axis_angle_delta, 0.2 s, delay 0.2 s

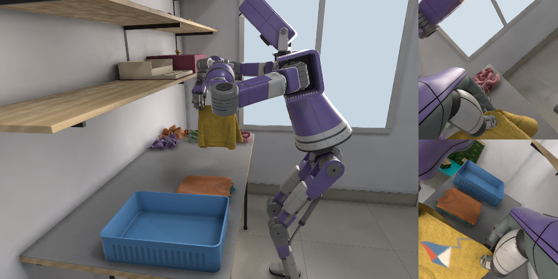R 460 -37 294, -1 -3 -100, 21 98 -3, 3, tips 15 41 122, 20 59 125, 4 59 125, -12 54 122. L 311 -4 295, 1 -1 -100, 21 98 -1, 2, tips 16 -41 123, 20 -59 125, 4 -58 125, -12 -54 122. Base. Camera 227 1278 569, 15 -94 -32, -99 -14 -3

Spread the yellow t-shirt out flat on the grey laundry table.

right position: -1.4 -0.3 0.6; rotation: -0.14 0.03 -0.99 12.6; gripper: 0.0; thumb: 0.2 1.4 -0.6; index: 0.0 -1.1 -0.4; middle: 0.0 -0.5 -0.2; ring: 0.0 0.1 0.0
left position: -0.5 2.8 0.5; rotation: 0.03 0.02 -1.00 12.4; gripper: 0.0; thumb: 0.1 -1.7 -0.7; index: 0.0 1.3 -0.5; middle: 0.0 0.4 -0.2; ring: 0.0 0.0 0.0
base: 0.0 0.0 0.0
